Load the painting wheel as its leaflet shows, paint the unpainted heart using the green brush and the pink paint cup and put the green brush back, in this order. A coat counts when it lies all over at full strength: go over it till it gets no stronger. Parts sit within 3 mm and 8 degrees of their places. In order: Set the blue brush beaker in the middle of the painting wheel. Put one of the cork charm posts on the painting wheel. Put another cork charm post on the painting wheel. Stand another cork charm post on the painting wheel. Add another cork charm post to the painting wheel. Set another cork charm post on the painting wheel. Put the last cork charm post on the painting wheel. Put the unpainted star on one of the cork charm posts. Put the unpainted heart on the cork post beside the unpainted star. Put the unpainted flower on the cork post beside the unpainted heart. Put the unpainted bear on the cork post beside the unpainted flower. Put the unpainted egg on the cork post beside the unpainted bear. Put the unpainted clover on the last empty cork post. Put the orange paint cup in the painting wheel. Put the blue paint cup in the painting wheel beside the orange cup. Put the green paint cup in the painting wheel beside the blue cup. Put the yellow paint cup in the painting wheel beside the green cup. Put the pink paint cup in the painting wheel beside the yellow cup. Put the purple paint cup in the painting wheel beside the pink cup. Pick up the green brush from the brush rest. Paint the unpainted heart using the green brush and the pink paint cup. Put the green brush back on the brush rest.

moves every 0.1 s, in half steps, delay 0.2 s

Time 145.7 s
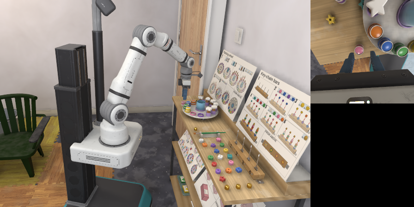C524 R550648612500600499502499400040e480544554

hold
R496514499
R494528501
R494542501
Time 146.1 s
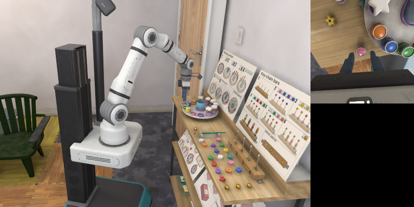C524 R550649613500600499500499400040e481544555

R496544499
R496532499
R496516499
R496504499502500498500
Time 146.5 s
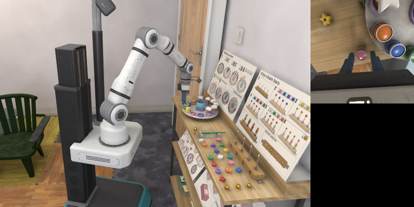C524 R550657613500600499500499400040e483546558

hold
hold
R498498498500500500484
hold
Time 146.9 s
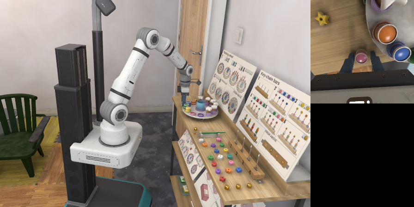C524 R550659613500600500500500400040e484547558

hold
R496500499
hold
hold
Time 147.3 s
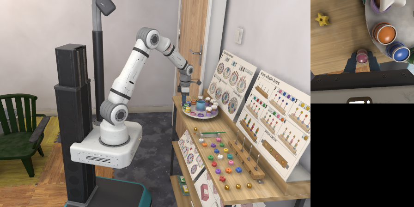C524 R550659613500600500500500400027e484547558

hold
R496488499
R496472497
R498446489
R503428476
R507426446
